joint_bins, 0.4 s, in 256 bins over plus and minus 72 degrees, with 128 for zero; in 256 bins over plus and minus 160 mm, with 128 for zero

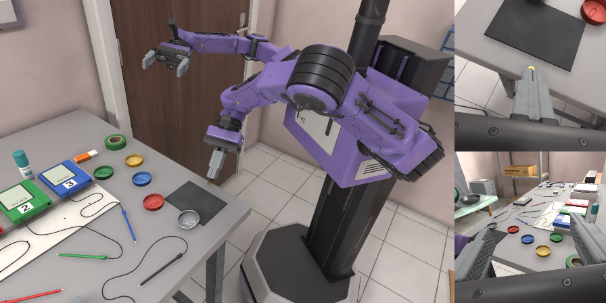R joints 147 94 43 114 -4 -48 116, 507 -262 213, 49 87 -7, 87 -48 12, 94. L joints 128 -4 61 106 61 110 110, 432 24 22, 46 52 -72, 75 -66 0, 0. Torso joints 617. Camera 607 590 534, -28 -75 -59, -95 32 5

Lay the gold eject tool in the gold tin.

128 128 128 128 128 128 128 255 130 126 128 119 123 118 111 1 128
